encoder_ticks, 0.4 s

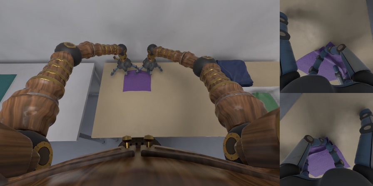R joints 20 65 -99 57 73 -67 -147, 797 -111 815, 2 3 -100, -99 -15 -3, 0, tips 0 -12 174, 130 0 170, 0 8 172, -129 0 170. L joints 14 76 -122 54 98 -56 -130, 795 110 815, -1 -2 -100, 99 16 -2, 0, tips 0 6 174, 139 0 163, 0 -8 173, -140 0 162. Torso joints 478. Base. Camera 104 -2 1703, 46 -1 -89, -3 -100 0
2280,2784,925,2693,2875,1285,374,0,0,-12,174,130,0,170,0,8,172,-129,0,170,2211,2912,665,2659,3168,1409,566,0,0,6,174,139,0,163,0,-8,173,-140,0,162,478,0,0,2048

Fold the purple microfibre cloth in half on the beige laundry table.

2288,2783,923,2706,2871,1282,381,0,0,-7,171,119,0,176,0,2,168,-118,0,176,2216,2915,664,2674,3163,1411,576,0,0,0,171,127,0,171,0,1,168,-128,0,170,478,0,0,2048
